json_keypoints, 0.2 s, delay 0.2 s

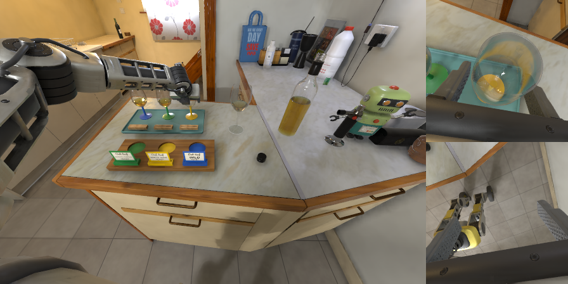R 311 -347 402, 0 0 -100, 0 -100 0, 110. L 693 244 94, 69 14 -71, 19 -98 0, 73. Base. Head 12 44. Camera 121 17 406, 71 15 -69, 20 -98 0
{"right": {"points": [310.7, -346.6, 521.8, 310.7, -281.5, 401.9, 310.8, -411.5, 401.8]}, "left": {"points": [610.0, 227.7, 178.3, 702.2, 198.4, 93.6, 684.5, 289.5, 93.6]}, "base": [0.0, 0.0, 0.000], "head": [0.202, 0.763]}

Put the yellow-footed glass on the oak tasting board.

{"right": {"points": [310.8, -346.6, 521.8, 310.8, -281.5, 401.8, 310.8, -411.5, 401.7]}, "left": {"points": [610.2, 227.7, 185.4, 701.2, 205.3, 100.7, 686.1, 282.6, 100.6]}}
